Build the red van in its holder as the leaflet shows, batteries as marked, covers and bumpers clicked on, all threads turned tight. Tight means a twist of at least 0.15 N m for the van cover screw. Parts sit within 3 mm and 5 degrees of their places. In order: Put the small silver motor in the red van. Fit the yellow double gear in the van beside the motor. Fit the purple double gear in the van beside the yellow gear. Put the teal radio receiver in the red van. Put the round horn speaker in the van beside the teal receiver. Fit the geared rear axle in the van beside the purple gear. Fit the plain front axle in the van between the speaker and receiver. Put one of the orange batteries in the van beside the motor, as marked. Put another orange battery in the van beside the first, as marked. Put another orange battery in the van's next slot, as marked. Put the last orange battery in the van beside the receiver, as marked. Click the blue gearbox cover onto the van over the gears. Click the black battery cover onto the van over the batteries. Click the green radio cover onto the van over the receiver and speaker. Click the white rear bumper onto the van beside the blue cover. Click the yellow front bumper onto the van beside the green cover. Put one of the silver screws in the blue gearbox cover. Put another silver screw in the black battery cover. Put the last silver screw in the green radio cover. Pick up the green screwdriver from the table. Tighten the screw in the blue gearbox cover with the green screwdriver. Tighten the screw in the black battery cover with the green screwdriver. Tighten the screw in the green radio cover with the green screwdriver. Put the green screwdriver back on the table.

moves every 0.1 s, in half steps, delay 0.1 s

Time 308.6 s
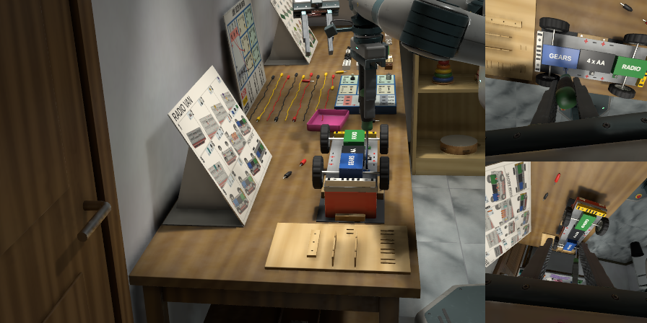C522 R543615744499575434600500498051e601592845 L562634658500600499488501599029e579567575

L503506499500544500500
L503506499500544500500
L503506499500546500500
L503506499500546500500
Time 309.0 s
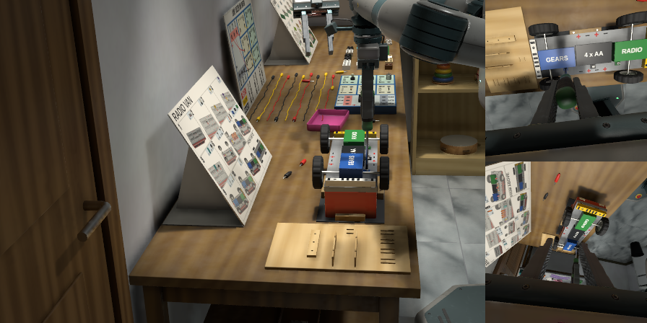C522 R543615744499575434600500498051e601592845 L562634658500600500517501599029e579569575

L503506497502546501500e499512497
L503506497502546501500
L503506497502546501500
L501506498500546500500
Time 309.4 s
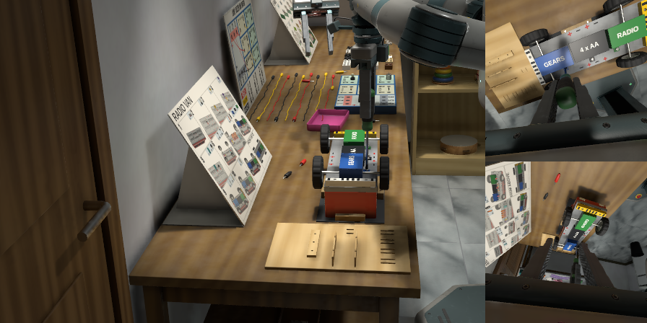C522 R543615744499575434600500498051e601592845 L562634658500600500542500591029e579570575

L501506498501544498500
L501506498500544500500
L503506499500544500500
L503506497500546500500
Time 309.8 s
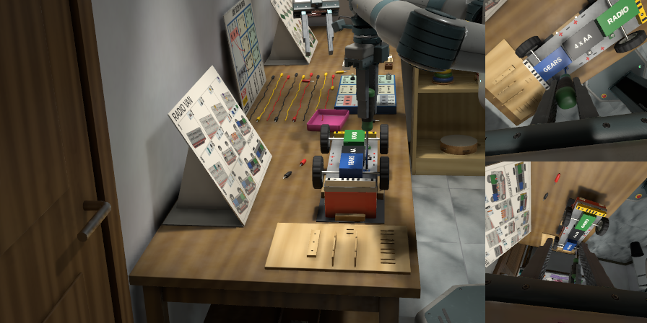C522 R543615744499575434600500498051e601592845 L562634658500600500562500579029e578572575

L503506497500546500500e497514497
L503506497502546501500
L503506497500546500500
L501506498500542500500
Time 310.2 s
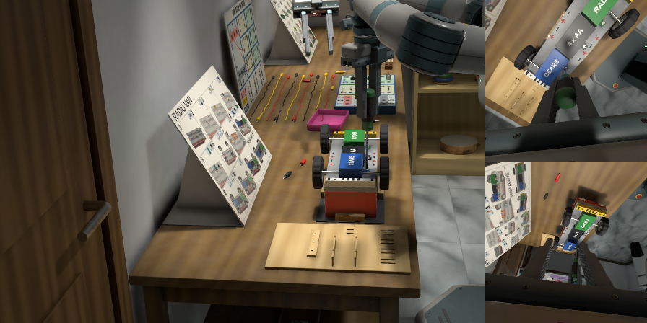C522 R543615744499575434600500498051e601592845 L562634658500600500582500557029e577574575

L501498498500498500500
hold
hold
hold
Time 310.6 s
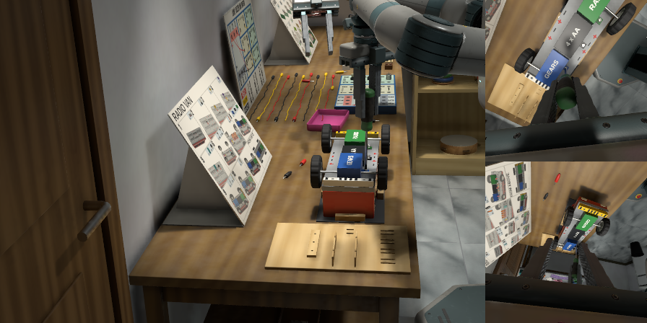C522 R543615744499575434600500498051e601592845 L562634658499600500585501553029e577575575

hold
L504498500500496500500
L504496500501492498500
L504478500501482498500
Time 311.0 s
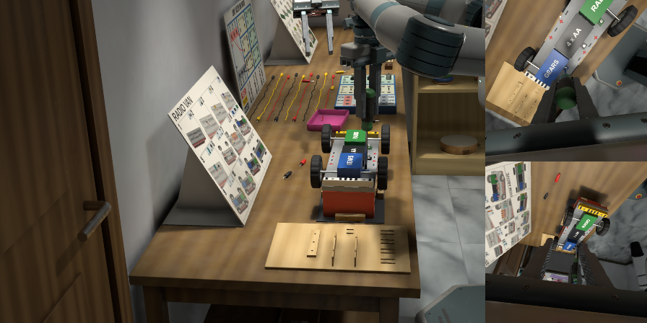C522 R543615744499575434600500498051e601592845 L562634658499600500584501554029e577575575

L504460501499470497500
L505454508498438499500e503458514
L506460513498406499500e506448519
L506472517499382502500e508446520
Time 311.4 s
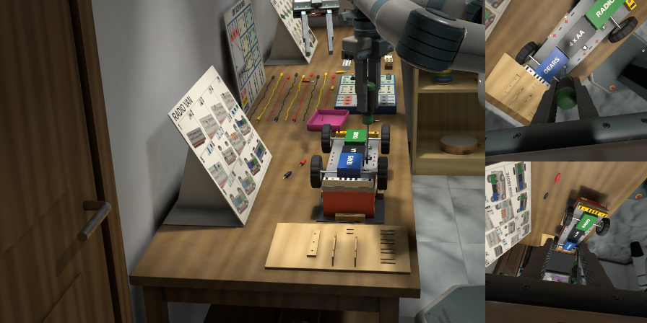C522 R543615744499575434600500498051e601592845 L563629658500600500573500568029e578571576

L506480517500374500500e508452518
L506486517499370502500e506456519
L506488517500370500500e506458519
L504490518499370502500e507456522
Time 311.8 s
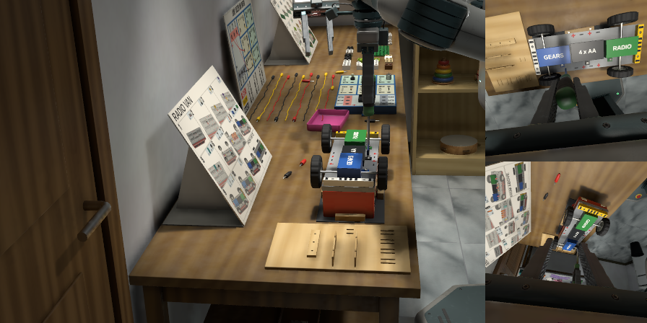C522 R543615744499575434600500498051e601592845 L563625661500600499509501600029e579562579

L506492519500368500500e509456521
L506494517500368500500e511456521
L506494517500368500500e511454523
L506496517499370502500e512454524
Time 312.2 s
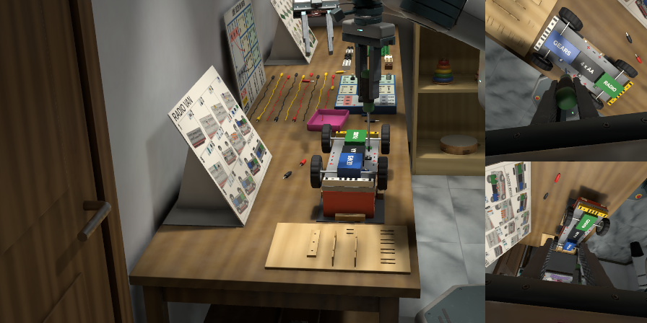C522 R543615744499575434600500498051e601592845 L564624665501600499436501577029e581554582

L506496517499370502500e514454526
L506498517500370500500e516454527
L506498517500368500500e516452527
L506498517500368500500e516452532
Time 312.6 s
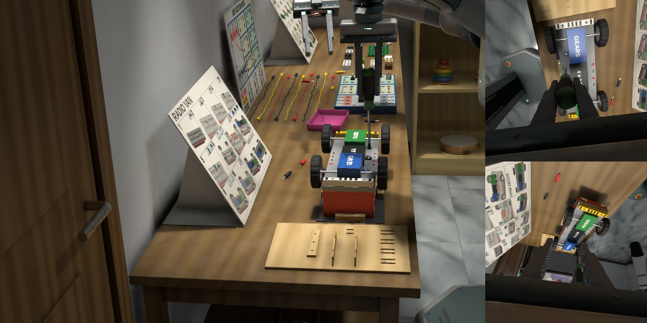C522 R543615744499575434600500498051e601592845 L565624668501600499400501510029e584545587

L506500517499368502500e517450534
L506500517499370502500e521450536
L506500517500370500500e523448541
L506502517500370500500e524446543
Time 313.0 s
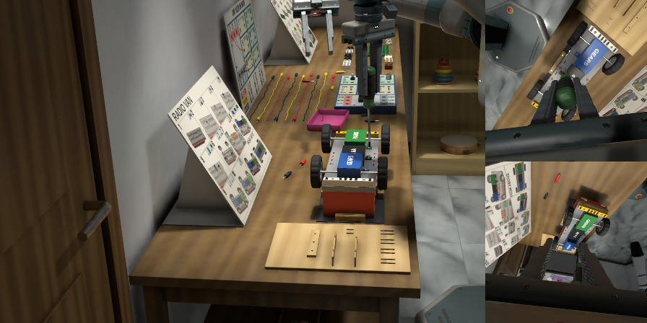C522 R543615744499575434600500498051e601592845 L565624671501600499423500436029e587536592

L506502517500368500500e527446548
L506504517499368502500e527446553
L505506517499370502500e530446556
L505508517499372502500e530448562
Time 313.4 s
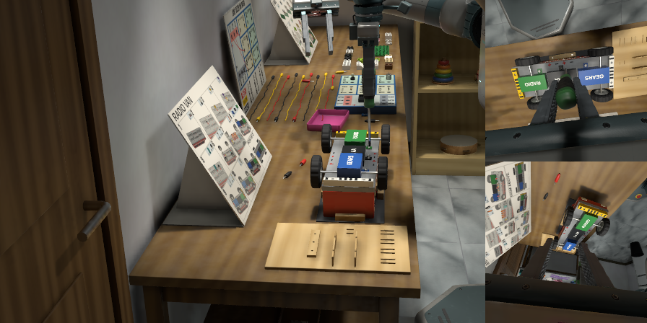C522 R543615744499575434600500498051e601592845 L566625675501600500491500400029e593527600

L505512515500380500500e526454563
L505524510500408500500e507478545
L504532506500442500500e486504520
L502526501499472502500e479516505
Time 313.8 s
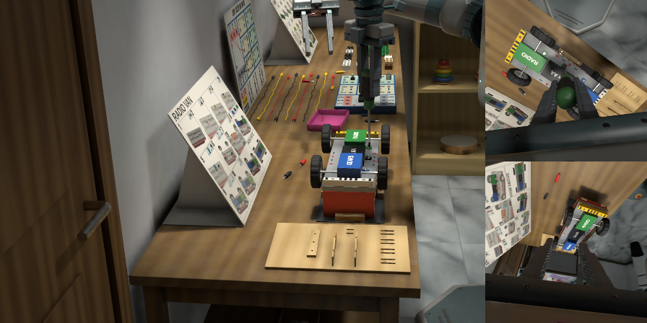C522 R543615744499575434600500498051e601592845 L567627678501600499558499418029e597518610

L503514499e484512498
L503502499502496501500e492506499
Le496504499
hold
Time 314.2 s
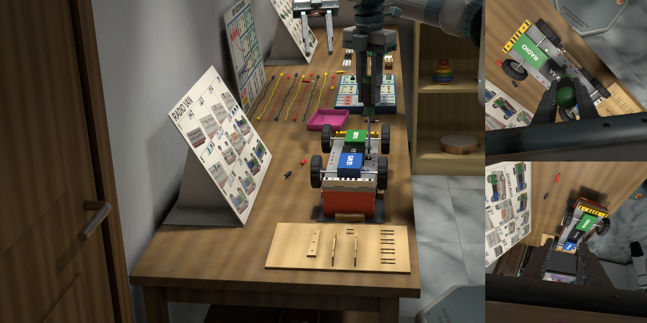C522 R543615744499575434600500498051e601592845 L567631678500600499567499426029e595520611

hold
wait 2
L501498496
hold
hold
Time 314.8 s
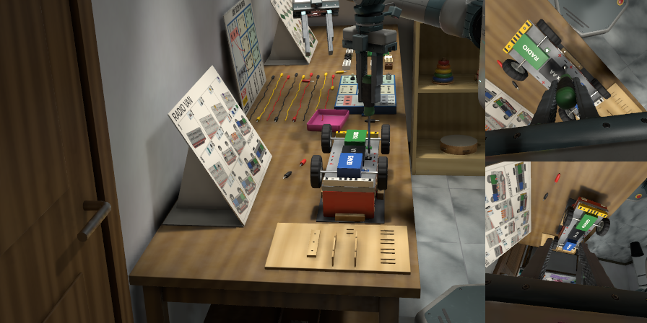C522 R543615744499575434600500498051e601592845 L567631678501600500568500426029e595520610

L501500498e487510500
L500502500e482516496
L499508502e477522494
L500512500500500500500e477524494
L503512499e481520495
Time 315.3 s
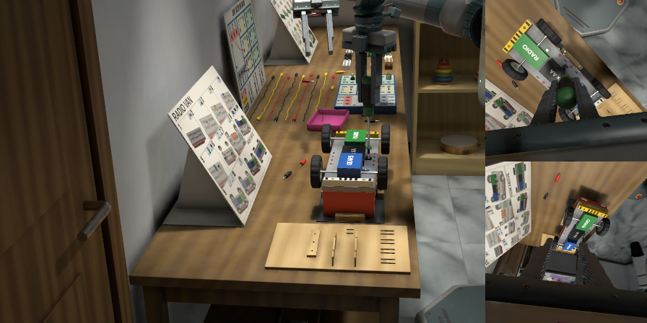C522 R543615744499575434600500498051e601592845 L566632678501600500568499426029e594522609

L503510497
hold
hold
hold
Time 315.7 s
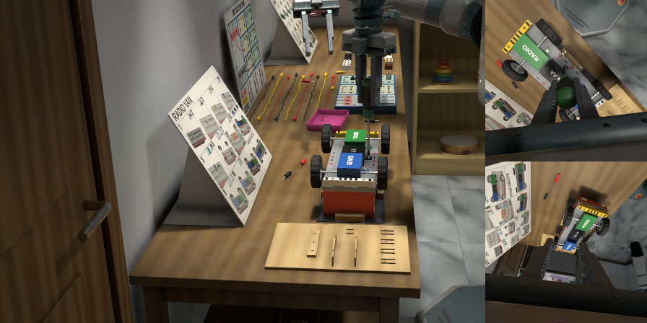C522 R543615744499575434600500498051e601592845 L567633678501600500568500426029e592524608

L501508496500544500500
L501508496500590500500e466542477
L500508496500624500500e457556467
L500508496500634500500e457560467
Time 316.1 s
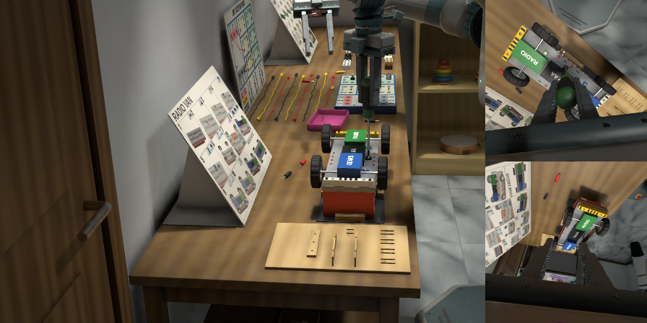C522 R543615744499575434600500498051e601592845 L567633679501600500551500414029e590526606

L499508497500636500500e458562469
L499508497500636500500e460562475
L501508498500636500500e462560477
L501508498502636501500e465558479
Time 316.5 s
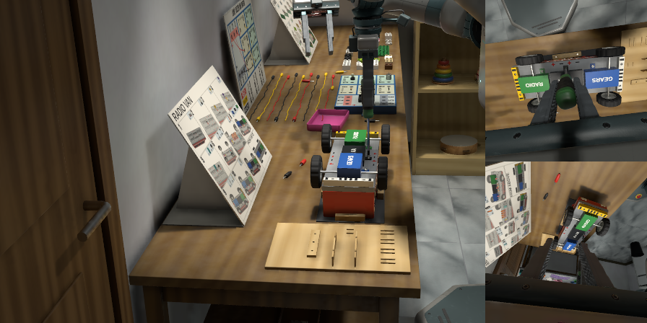C522 R543615744499575434600500498051e601592845 L566633679501600500474500404029e583536601

L501506498502636501500e466556481
L501506498502636501500
L501506498502636501500e471556487
L503506499502636501500
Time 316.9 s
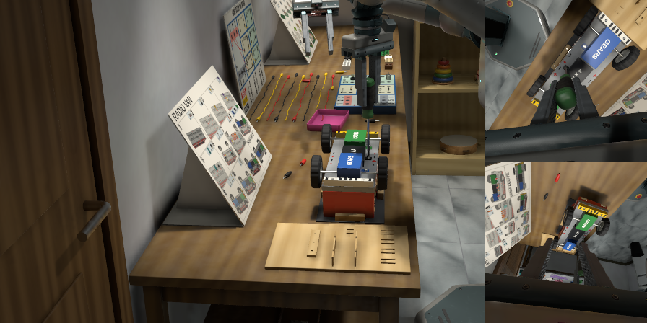C522 R543615744499575434600500498051e601592845 L566633679501600500412501452029e578545597

L503506499502636501500e475550493
L503506499500638500500
L503506499500638500500
L503506497502638501500e479550494
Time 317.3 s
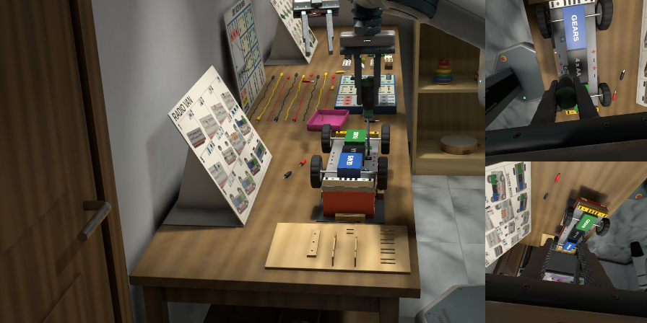C522 R543615744499575434600500498051e601592845 L566633679501600500404501529029e574553595

L503506497502636501500
L503506497502636501500e482544496
L505506498500636500500
L503506497500638500500e481544499
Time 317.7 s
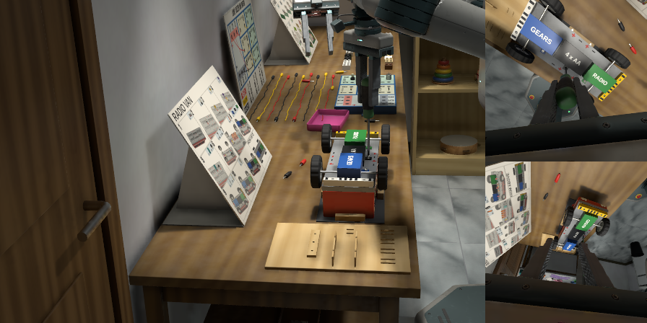C522 R543615744499575434600500498051e601592845 L566633679501600500455500589029e571560594

L504506495500638500500
L504506495500638500500e484544498
L504506495500636500500
L504506495500630500500e487540501
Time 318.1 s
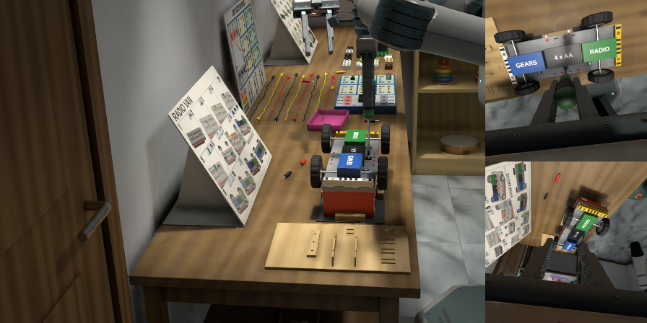C522 R543615744499575434600500498051e601592845 L566633679501600500524500597029e568567594

L502506494500592500500
L502506494500550500500
hold
hold
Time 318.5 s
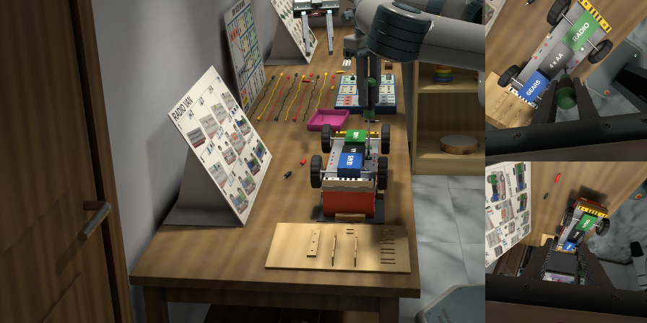C522 R543615744499575434600500498051e601592845 L567633679501600500580499560029e567572594

hold
L503496497497496501500
L503486497497490501500
L503482497
